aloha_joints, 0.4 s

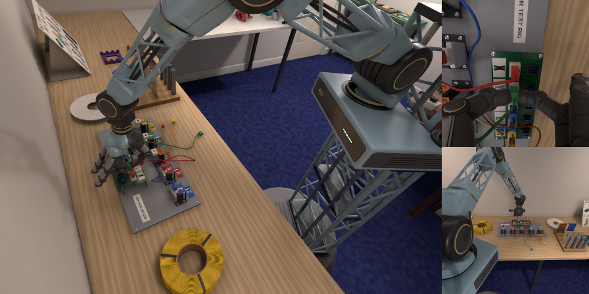R joints -17 63 -21 88 38 34 -52, 804 42 69, 4 3 -100, 89 45 5, 5, tips 0 -17 157, 30 103 173, 0 11 159, -30 103 174. Torso joints 665. Base. Camera 601 589 762, -14 -68 -72, -99 7 12
[-0.299, 1.092, -0.374, 1.542, 0.668, 0.593, -0.906, 0.03, 0.000, -0.017, 0.157, 0.030, 0.103, 0.173, 0.000, 0.011, 0.159, -0.030, 0.103, 0.174, 0.665, 0.000, 0.000, 0.000]

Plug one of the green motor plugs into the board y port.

[-0.299, 1.091, -0.374, 1.541, 0.666, 0.595, -0.905, 0.06, 0.000, -0.020, 0.157, 0.030, 0.105, 0.172, 0.000, 0.014, 0.159, -0.030, 0.104, 0.174, 0.664, 0.000, 0.000, 0.000]
